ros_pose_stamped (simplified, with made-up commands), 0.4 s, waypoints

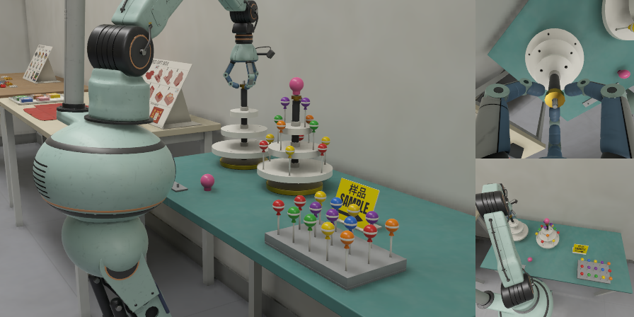R 529 296 263, 0 -1 -100, -94 -33 0, 34, tips 0 -25 132, 22 12 133, -21 12 132. Base. Camera -503 -1315 499, 51 82 -24, 85 -53 0
pose: {position: {x: 0.5294, y: 0.2959, z: 0.2633}, orientation: {x: 0.815, y: -0.579, z: 0.003, w: 0.003}}
gripper: {position: 0.0338}
thumb: {thumb_x: 0.0000, thumb_y: -0.0251, thumb_z: 0.1325}
index: {index_x: 0.0217, index_y: 0.0125, index_z: 0.1328}
middle: {middle_x: -0.0214, middle_y: 0.0121, middle_z: 0.1324}
base: {forward: 0.0000, left: 0.0000, turn_left: 0.000}

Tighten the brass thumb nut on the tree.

pose: {position: {x: 0.5295, y: 0.2957, z: 0.2633}, orientation: {x: 0.809, y: -0.588, z: 0.003, w: 0.003}}
gripper: {position: 0.0238}
thumb: {thumb_x: 0.0000, thumb_y: -0.0201, thumb_z: 0.1324}
index: {index_x: 0.0167, index_y: 0.0095, index_z: 0.1328}
middle: {middle_x: -0.0174, middle_y: 0.0101, middle_z: 0.1324}
